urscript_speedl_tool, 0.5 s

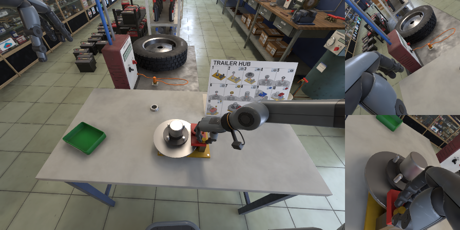R 130 510 313, -1 100 1, -87 -1 50, 13, tips 17 31 124, 25 58 125, 6 62 125, -13 40 67. L -314 164 389, 0 100 0, 4 0 -100, 96, tips 17 13 122, 29 -106 123, 6 -107 125, -18 -107 121. Head -2 49. Camera 1480, 0 75 66, 100 0 0

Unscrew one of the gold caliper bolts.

speedl(in_tool([-0.004, -0.004, 0.003, 0.01, 0.00, -0.95]), a=5) # right
rq_move(255) # right
set_thumb([0.004, 0.040, -0.017]) # right
set_index([-0.002, -0.020, -0.007]) # right
set_middle([0.000, -0.020, -0.009]) # right
set_ring([0.000, 0.000, -0.010]) # right
speedl(in_tool([0.000, 0.000, 0.000, 0.00, 0.00, 0.00]), a=5) # left
rq_move(0) # left
set_thumb([0.000, 0.000, 0.000]) # left
set_index([0.000, 0.000, 0.000]) # left
set_middle([0.000, 0.000, 0.000]) # left
set_ring([0.000, 0.000, 0.000]) # left
set_head([0.00, 0.00])
